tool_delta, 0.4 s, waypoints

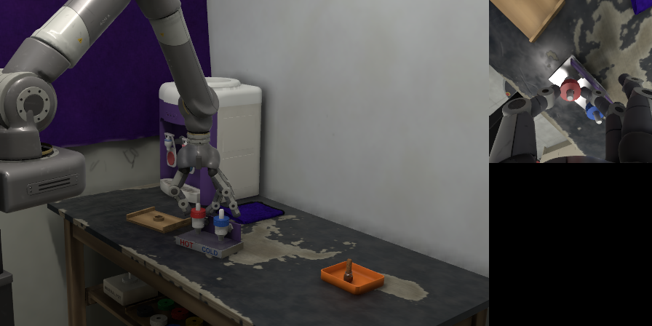R -111 533 1666, 0 100 0, 100 0 7, 33, tips 0 -30 175, 30 94 176, 0 27 177, -30 99 175. Base. Camera 635, 1 24 97, 100 -2 0

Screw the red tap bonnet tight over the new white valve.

R500500501500500462510t500493500i500507496m500506500r500506496 B500500500
